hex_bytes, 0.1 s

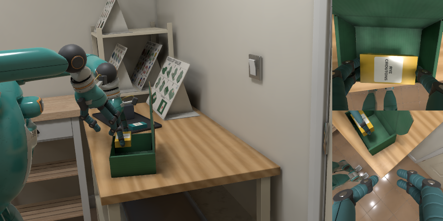R -195 321 1091, 20 90 38, 90 -2 -43, 36, tips 0 -27 146, 12 26 147, -12 26 147. L -181 435 1354, 15 99 1, 6 0 -100, 98, tips 0 59 146, 12 -56 147, -12 -56 147. Base. Camera 539, -2 25 97, 100 6 0

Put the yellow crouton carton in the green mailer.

800800800800800800B7C8008008008008008008008008007E08058EA800800800571800800800800800800800800800800800800
